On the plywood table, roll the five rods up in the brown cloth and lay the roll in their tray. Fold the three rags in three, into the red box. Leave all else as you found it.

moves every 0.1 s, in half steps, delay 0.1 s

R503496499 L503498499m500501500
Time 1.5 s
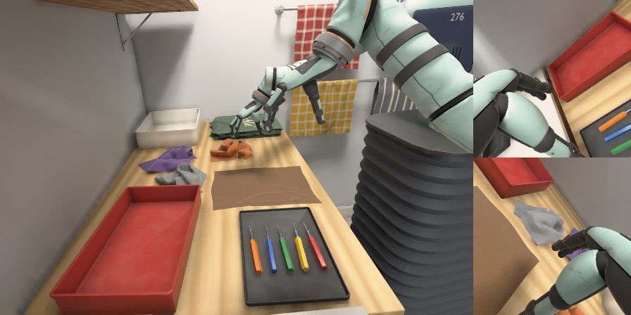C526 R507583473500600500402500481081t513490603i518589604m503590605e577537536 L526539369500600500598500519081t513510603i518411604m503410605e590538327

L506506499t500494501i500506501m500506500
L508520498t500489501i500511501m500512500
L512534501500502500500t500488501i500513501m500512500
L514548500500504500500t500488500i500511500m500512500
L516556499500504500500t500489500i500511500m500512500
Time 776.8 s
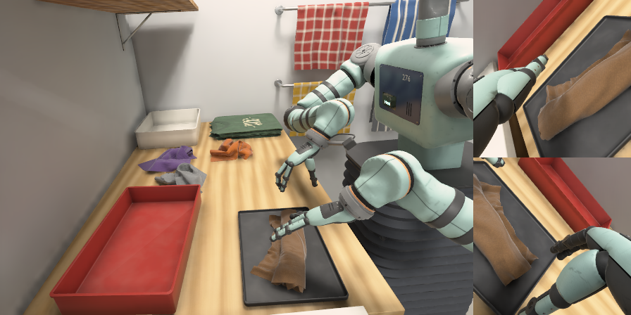C526 R537594408500600492402499482078t513494605i518585606m503584605e552574485 L538601359496600507600505492025t547413563i522380583m504371586e624585322

R481464580 L511506512497504508500i500499498
R484468583503500499500 L513510514499504509500t500500499i500498498
R485474585504502501500 L511510512499504509500
R487478586504504501500 L511510512499504509500i500499498
R486480587504506498500 L511512512500504510500t500500501i500499498
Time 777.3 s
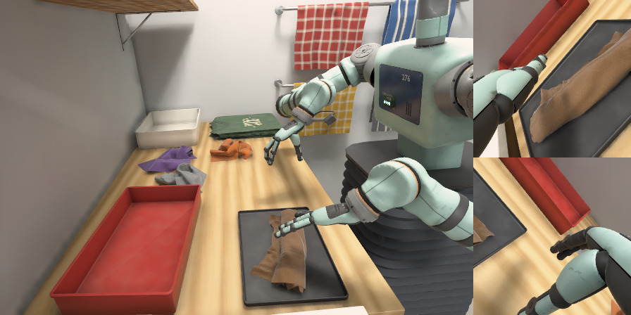C526 R532586431500600495402499483078t513494605i518585606m503584605e548567506 L540604362488599506599512488025t547413562i522379581m504371586e630590327

R486482587504506498500e515488576 L511514512500504510500
R487482586503506499500e524490575 L511514512499506509500i500499499
R487480586503506499500e527488577 L511514512499506509500i500498498
R487480589504506501500e531486575 L513514514500504510500
R489482587504506501500 L513516514500504510500i501498498
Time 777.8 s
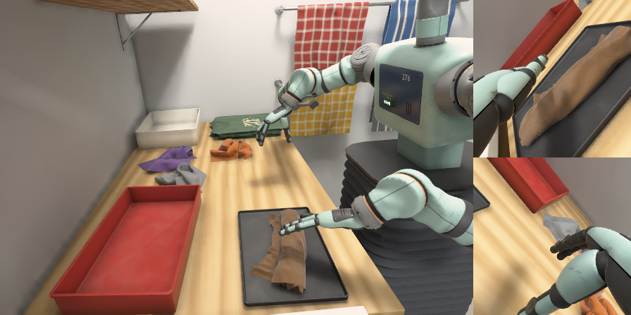C526 R528581455500600497401500488078t513494605i518585606m503584605e553564527 L543609365480598507596521484025t547413563i522379582m504371586e638592332

R487482586503506499500 L511516512499504509500
R485482585503506499500 L511516512499504509500
R487482586503506502500e550486561 L513516514500504510500
R489482582e553488554 L511516512500504510500i500499499
R492484565503504499500e540488540 L509512508500502507500
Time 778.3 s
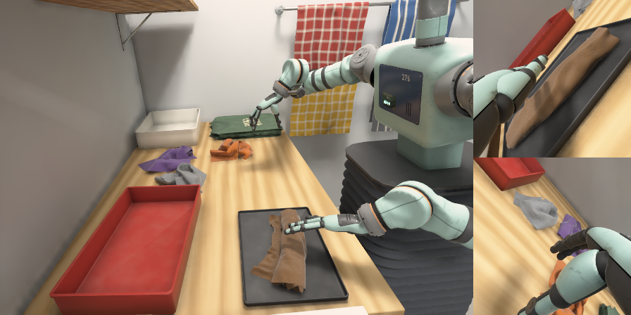C526 R524577479500600499400499493078t513494605i518585606m503584605e565559547 L545614369471595508593530480025t547413563i523379581m504371586e647594337

R495488543 L508508506499502504500
R498494520
hold
R500498500
hold
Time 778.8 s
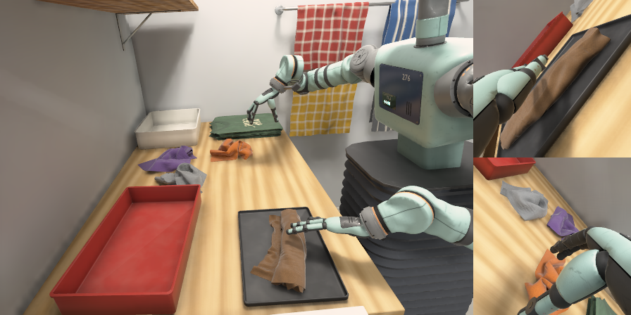C526 R523575487500600500400500494078t513494605i518585606m503584605e572557554 L546616370469595508592532479026t547413563i523378580m504371586e650594339

hold
hold
hold
R502498497 L501498498
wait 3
L503500499
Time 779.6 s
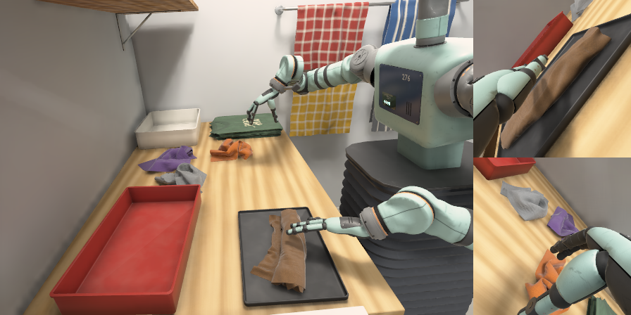C526 R523576487500600500400500494078t513494605i518585606m503584605e572557554 L546616370469595508592532479026t547413563i523378580m504371586e650594338

L503504499
L500506500
L500506500499500502500
L500506500
L501506498
